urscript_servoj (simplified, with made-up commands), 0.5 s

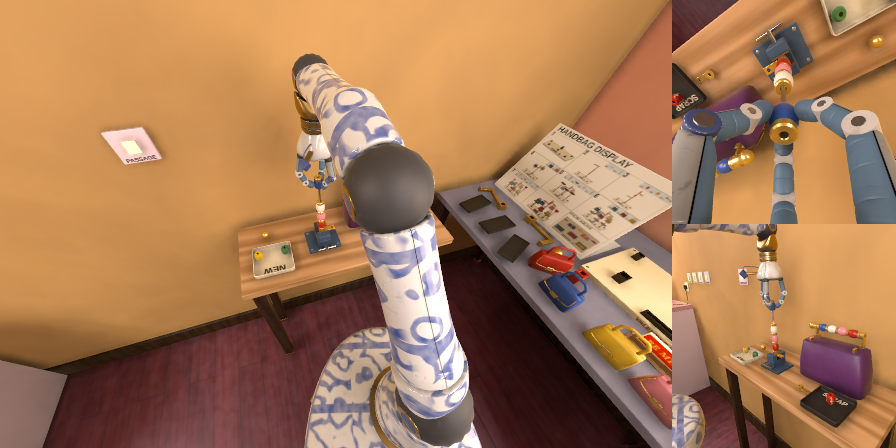R joints -34 27 -18 69 8 85 -30, 530 190 257, 0 0 -100, 68 73 0, 21, tips 0 -19 146, 16 9 146, -16 9 146. Torso joints 453. Camera 18 150 674, 66 -1 -76, -1 -100 0
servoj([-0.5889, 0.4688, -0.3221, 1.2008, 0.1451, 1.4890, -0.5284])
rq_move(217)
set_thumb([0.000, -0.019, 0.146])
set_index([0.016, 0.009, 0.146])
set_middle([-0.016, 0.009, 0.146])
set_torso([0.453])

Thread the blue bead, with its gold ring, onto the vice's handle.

servoj([-0.5885, 0.4709, -0.3188, 1.2468, 0.1449, 1.4404, -0.5325])
rq_move(243)
set_thumb([0.000, -0.007, 0.140])
set_index([0.001, -0.001, 0.138])
set_middle([-0.002, 0.000, 0.138])
